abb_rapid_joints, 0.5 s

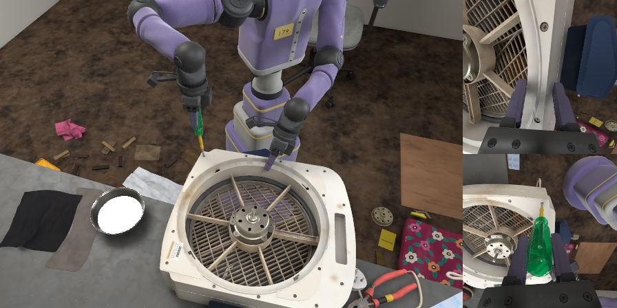R joints 58 101 -48 113 -82 93 138, 251 -377 1007, -1 -1 -100, -83 56 0, 27. L joints 51 -18 -63 55 40 -65 105, 350 -206 830, 12 -46 -88, -68 61 -41, 33. Torso joints 362. Camera 843 -578 1636, -55 28 -78, 45 89 0
T_ROB_R: MoveAbsJ [57.7,101.2,-48.0,112.6,-82.3,92.9,138.3], vmax, fine, tool0;
T_ROB_R: g_MoveTo 27.2;
T_ROB_L: MoveAbsJ [50.6,-18.2,-63.0,55.5,39.9,-65.5,104.5], vmax, fine, tool0;
T_ROB_L: g_MoveTo 32.5;
Set_torso [362.0];

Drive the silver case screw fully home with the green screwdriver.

T_ROB_R: MoveAbsJ [60.5,100.7,-47.2,112.1,-81.3,96.1,143.9], vmax, fine, tool0;
T_ROB_R: g_MoveTo 0.0;
T_ROB_L: MoveAbsJ [50.1,-17.5,-63.1,57.0,39.4,-65.2,105.1], vmax, fine, tool0;
T_ROB_L: g_MoveTo 0.0;
